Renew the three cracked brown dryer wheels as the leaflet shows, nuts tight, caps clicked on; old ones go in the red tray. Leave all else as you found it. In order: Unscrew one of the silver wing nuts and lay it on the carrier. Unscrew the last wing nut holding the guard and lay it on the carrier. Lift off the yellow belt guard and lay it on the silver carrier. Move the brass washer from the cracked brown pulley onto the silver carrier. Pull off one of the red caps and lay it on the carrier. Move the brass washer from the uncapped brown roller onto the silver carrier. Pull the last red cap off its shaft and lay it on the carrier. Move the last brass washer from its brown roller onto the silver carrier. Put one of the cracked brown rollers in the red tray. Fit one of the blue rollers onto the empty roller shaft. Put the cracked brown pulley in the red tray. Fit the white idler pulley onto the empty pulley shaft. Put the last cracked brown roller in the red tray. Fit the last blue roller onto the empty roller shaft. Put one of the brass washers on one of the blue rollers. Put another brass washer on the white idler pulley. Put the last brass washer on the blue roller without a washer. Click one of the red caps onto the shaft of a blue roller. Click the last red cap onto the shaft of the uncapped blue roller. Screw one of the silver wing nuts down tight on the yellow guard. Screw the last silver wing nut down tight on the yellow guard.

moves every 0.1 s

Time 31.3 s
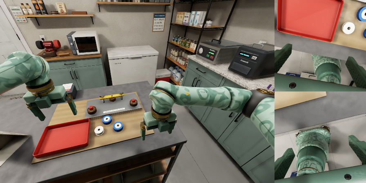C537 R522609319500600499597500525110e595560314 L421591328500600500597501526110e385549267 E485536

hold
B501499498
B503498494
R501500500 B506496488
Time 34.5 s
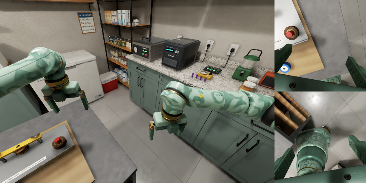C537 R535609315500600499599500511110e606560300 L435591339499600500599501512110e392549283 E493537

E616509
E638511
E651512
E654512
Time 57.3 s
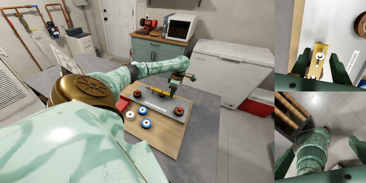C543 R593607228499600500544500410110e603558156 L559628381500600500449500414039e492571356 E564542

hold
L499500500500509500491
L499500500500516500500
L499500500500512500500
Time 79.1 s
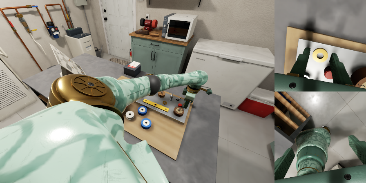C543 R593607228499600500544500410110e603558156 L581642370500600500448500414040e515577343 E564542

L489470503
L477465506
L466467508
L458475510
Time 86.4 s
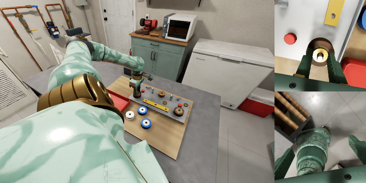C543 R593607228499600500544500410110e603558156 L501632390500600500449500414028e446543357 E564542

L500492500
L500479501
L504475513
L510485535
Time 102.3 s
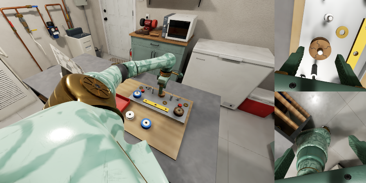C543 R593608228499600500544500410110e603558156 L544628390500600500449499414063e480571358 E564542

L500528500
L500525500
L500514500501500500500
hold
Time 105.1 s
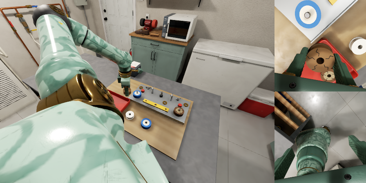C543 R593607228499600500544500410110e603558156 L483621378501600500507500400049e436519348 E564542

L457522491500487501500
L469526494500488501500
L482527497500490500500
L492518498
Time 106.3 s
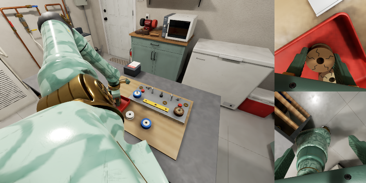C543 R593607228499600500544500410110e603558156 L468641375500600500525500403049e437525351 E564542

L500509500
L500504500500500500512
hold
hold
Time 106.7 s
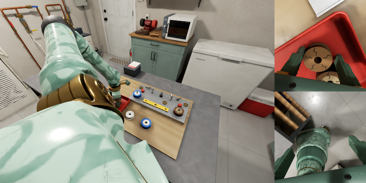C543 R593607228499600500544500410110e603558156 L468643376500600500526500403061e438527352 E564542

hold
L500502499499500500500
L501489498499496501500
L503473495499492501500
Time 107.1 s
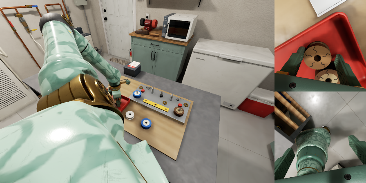C543 R593607228499600500544500410110e603558156 L468641375499600500528500404061e437525351 E564542

L511466486499488501500e495478490
L520470475498485502500
L527483468498484503500
L531494463497483503503
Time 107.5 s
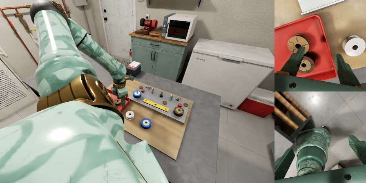C543 R593607228499600500544500410110e603558156 L478629364496600498551500414061e437518349 E564542

L532501462497483503500
L530506464498484503500
L522515473498486502500
L513522484499489501500
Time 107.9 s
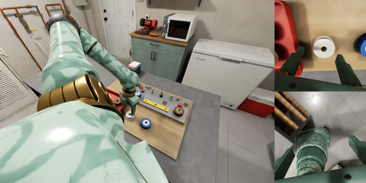C543 R593607228499600500544500410110e603558156 L489634350493600494569500427064e442526354 E564542

L506516493499493500500
hold
L499500499500500500500
L499499499
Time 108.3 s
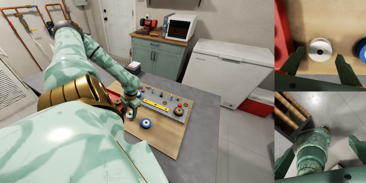C543 R593607228499600500544500410110e603558156 L490636349493599493572500430064e443531355 E564542

hold
L500501500
L500508500
L499515500
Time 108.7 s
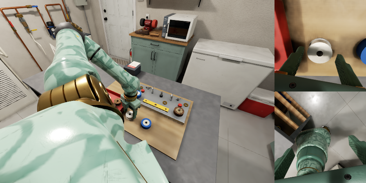C543 R593607228499600500544500410110e603558156 L490639349493599493571500430064e443532355 E564542

L499515501
L500511500
L500505500
L500501500500500500460
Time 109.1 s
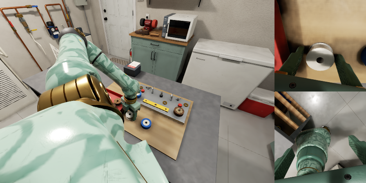C543 R593607228499600500544500410110e603558156 L490643349493599493571500430064e444537356 E564542

L500500500500500500460
L500500500500500500460
L500500500500500500490
L501497500500501500490
L506484504500508500490
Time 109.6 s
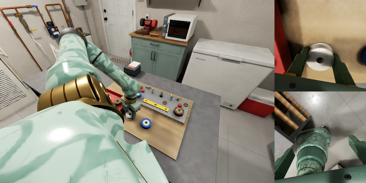C543 R593607228499600500544500410110e603558156 L490643349493599493571500430047e444536356 E564542

L514470509500516500500
L526469515500522500500
L537474522500526500500
L543481527500527500500
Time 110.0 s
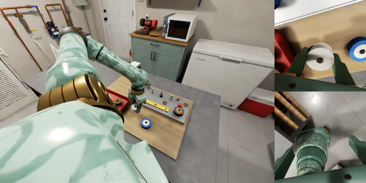C543 R593607228499600500544500410110e603558156 L501630356491599495546500411047e445538357 E564542

L545486528500527500500
L546490528501527499500
L547493528501528499500e536547504
L548495528501528500500e544541502
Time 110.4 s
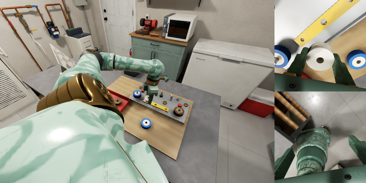C543 R593607228499600500544500410110e603558156 L521626368490599498506499400047e456559359 E564542

L548496528502527500500
L548497528502527499500
L547498528502527499500
L542499525502524499500
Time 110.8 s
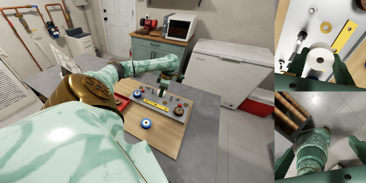C543 R593607228499600500544500410110e603558156 L541624381490599502466499406047e478571358 E564542

L535499520502520499500
L520499511502511500500
L507500504501504500500
hold
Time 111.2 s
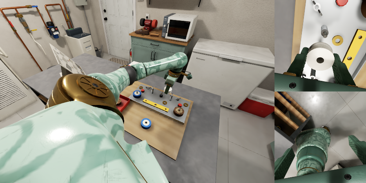C543 R593607228499600500544500410110e602558156 L551624386491599505448499414047e489573356 E564542

hold
L486503507
L475506513
L479508511
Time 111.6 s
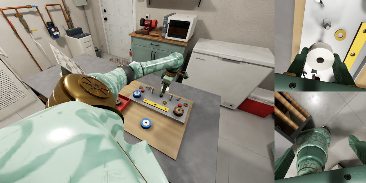C543 R593607228499600500544500410110e602558156 L547625389491599505448500414047e485573356 E564542

L490509505
L498510501
L500511500
L500515499
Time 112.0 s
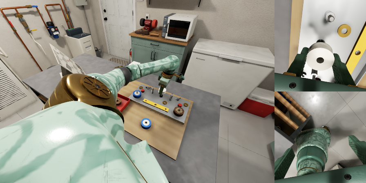C543 R593607228499600500544500410110e602558156 L543630391491599505448500414047e483575356 E564542

L499518500
L500516500
L500512500501499499513
L500506499
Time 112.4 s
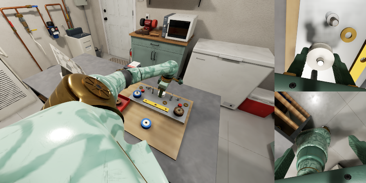C543 R593607228499600500544500410110e603558156 L543638391491599505449500414053e484577354 E564542

L499501499500500500500
hold
L500497500
L501482499
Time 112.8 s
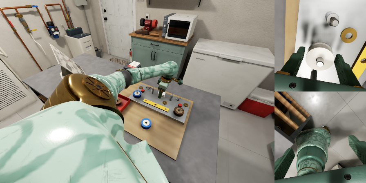C543 R593607228499600500544500410110e603558156 L543637390491599505449500414060e484577354 E564542

L502466496500500499504
L509467481499500498500
L518477464498500498500
L523487454498500498500
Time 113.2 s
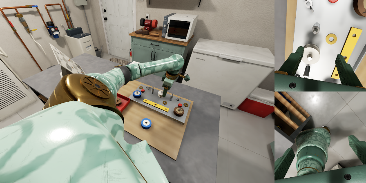C543 R593607228499600500544500410110e603558156 L549625380494600504449501414064e483574356 E564542

L525494451498500498505
L525498450498500497500e514509494
L525501451497500497500
L521506458497500498500
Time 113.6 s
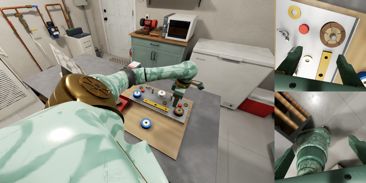C543 R593607228499600500544500410110e603558156 L560625359498600501449500414069e488577354 E564542

L516509467498500498500
L508507482
L502502494499500499503
hold
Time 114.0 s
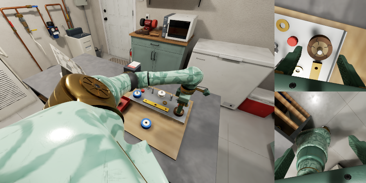C543 R593607228499600500544500410110e603558156 L563627352500600500449500414072e491579352 E564542

hold
hold
hold
L500517500
L501531500
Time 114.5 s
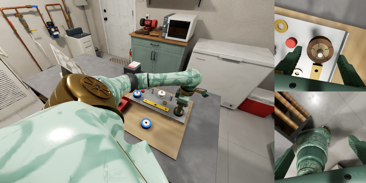C543 R593607228499600500544500410110e603558156 L563632352500600500449500414072e491581352 E564542

L501527500
L500515500
L499506499
L499501500501500500500
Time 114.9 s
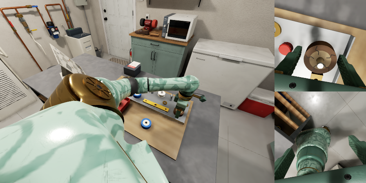C543 R593607228499600500544500410110e603558156 L563638353500600500449500414072e491584349 E564542

hold
L500500500500500500460
L500500499500500500460
L499500500500500500460
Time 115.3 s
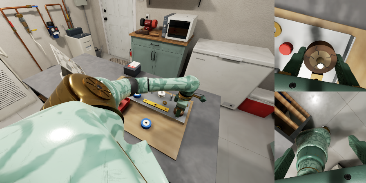C543 R593607228499600500544500410110e603558156 L563638353500600500449500414057e491584349 E564542

L499500500500500500490
L500497500500500500490
L500487500500500500490
L500475500
L499468499
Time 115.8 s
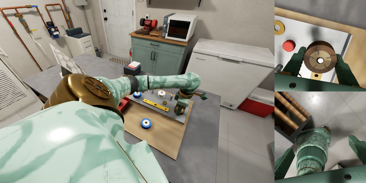C543 R593607228499600500544500410110e603558156 L563633353500600500449500414057e491582351 E564542

L496468500
L481476506500497500500e483488510
L463486511500493500500
L452493514499491501500
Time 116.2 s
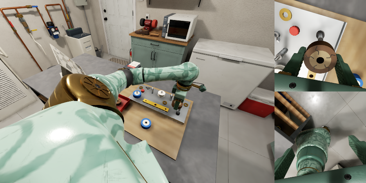C543 R593607228499600500544500410110e602558156 L558623354501600501452501412057e483576356 E564542

L448497515499490501500
L448499514499489500500
L448500515500490500500
L448500515500490501500
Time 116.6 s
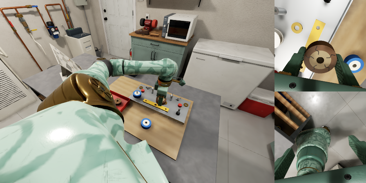C543 R593607228499600500544500410110e603558156 L533621361501600501467501406057e461564359 E564542

L448500514499490501500
L449500514499490500500
L450500515500490500500
L450500515500491500500
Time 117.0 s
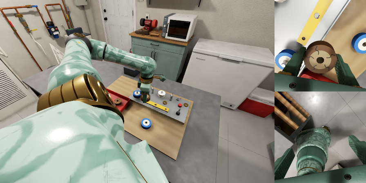C543 R593607228499600500544500410110e603558156 L511622367500600500482500402057e446538357 E564542

L449500515500490500500
L449501515500490500500
L449502515500490500500
L449503515500490500500
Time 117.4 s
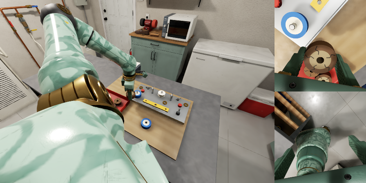C543 R593607228499600500544500410110e603558156 L488623374501600500497500400057e440519350 E564542

L449503514500490501500
L450505514500491501500
L450507514500491500500
L450509515500490500500
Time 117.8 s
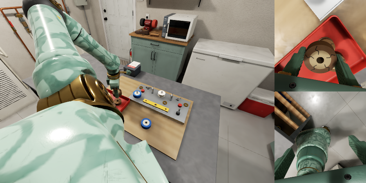C543 R593607228499600500544500410110e603558156 L466625380501600500512500401057e436514346 E564542

L453512514500490501500
L461517511500491501500
L472520508500493500500
L485513504
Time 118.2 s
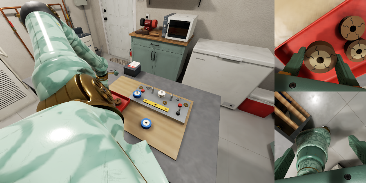C543 R593607228499600500544500410110e603558156 L449632385501600500525499403057e432519346 E564542

L495504501501499501500
hold
L501498499
hold
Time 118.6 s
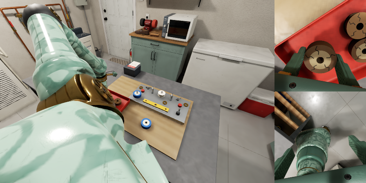C543 R593607228499600500544500410110e603558156 L448633386500600500526501403057e433520346 E564542

L500501500
L500511500
L501521500
L501521500
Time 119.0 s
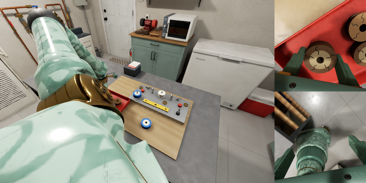C543 R593607228499600500544500410110e603558156 L448638386500600500526500403057e434523348 E564542

L500516500500500500500
L500509500
L500505499500500500512
hold
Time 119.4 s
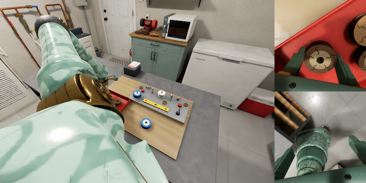C543 R593607228499600500544500410110e603558156 L448642386500600500526500403068e434527350 E564542

hold
hold
L500500500
L502486499
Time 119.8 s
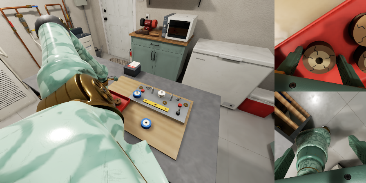C543 R593607228499600500544500410110e603558156 L448642385500600500526500403069e435526349 E564542

L507471496
L521472483500499500500
L536485470499498501500
L543494466499497502500e513489504
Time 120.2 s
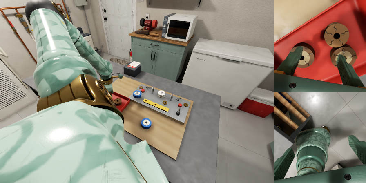C543 R593607228499600500544500410110e603558156 L457633379499600500527500404069e436517347 E564542

L544497466499498502500
L543498466499498502500
L543499465498497501500
L545500465498497501500
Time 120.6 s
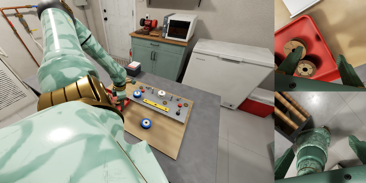C543 R593607228499600500544500410110e603558156 L479632362496600499531500405069e442517350 E564542

L544500466499498502503
L544501465499498502500
L544501465499497501500
L543503466499497501500
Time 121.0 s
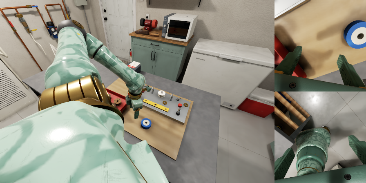C543 R593607228499600500544500410110e603558156 L498633347493600497534500406072e445531356 E564542

L542504467499498502500
L537508471499498502500
L529510477
L516507487
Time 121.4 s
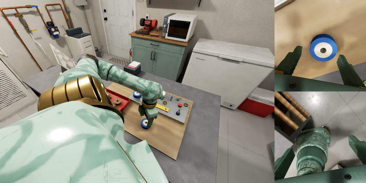C543 R593607228499600500544500410110e603558156 L513636335491600496536499407072e450561357 E564542

L505503495
hold
hold
L499507501
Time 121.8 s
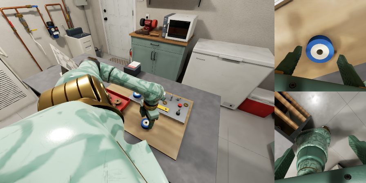C543 R593607228499600500544500410110e603558156 L514637335491600496536500407072e451564356 E564542

L499515501
L500515500
L500511500
L499506500
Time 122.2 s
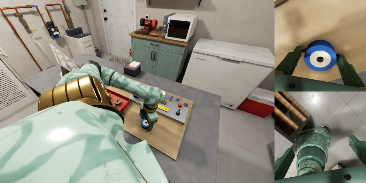C543 R593607228499600500544500410110e603558156 L514643335491600496536500407072e452568355 E564542

hold
hold
L500499499500499500460
L500499499500499500460
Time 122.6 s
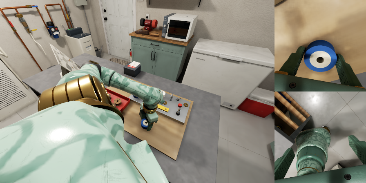C543 R593607228499600500544500410110e603558156 L514643335491600496537500407056e452568355 E564542

L500500500500500500460
L500500500500500500490
L500497500500501500490
L504484501500506500490
L510471503500512500500
